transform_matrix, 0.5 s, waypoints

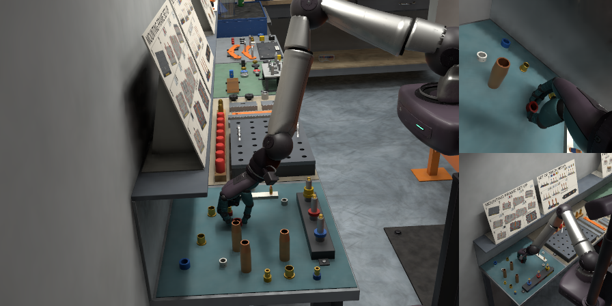R 588 2 18, 0 0 -100, 100 -7 0, 20, tips 15 28 125, 24 63 126, 6 63 125, -10 40 66, -21 39 59. Base. Camera 650 1075 753, -5 -89 -45, -100 8 -6
matrix: 0.067 0.998 -0.002 0.588 0.998 -0.067 0.001 0.002 0.001 -0.002 -1.000 0.018; gripper: 0.020; thumb: 0.015 0.028 0.125; index: 0.024 0.063 0.126; middle: 0.006 0.063 0.125; ring: -0.010 0.040 0.066; little: -0.021 0.039 0.059
base: 0.000 0.000 0.000

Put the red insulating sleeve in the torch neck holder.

matrix: 0.067 0.998 -0.002 0.538 0.998 -0.067 0.001 0.011 0.001 -0.002 -1.000 0.051; gripper: 0.004; thumb: 0.016 0.041 0.121; index: 0.023 0.056 0.124; middle: 0.006 0.060 0.124; ring: -0.010 0.040 0.060; little: -0.020 0.039 0.055
